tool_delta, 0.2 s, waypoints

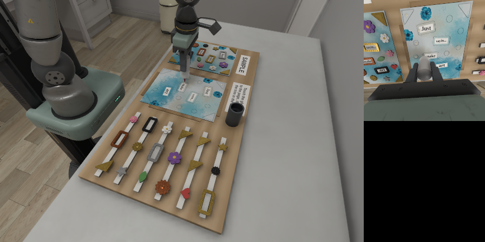R 17 401 570, 0 100 0, -34 0 -94, 31. Camera 503, 1 78 63, 100 -1 0

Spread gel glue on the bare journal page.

R498498497500500500494
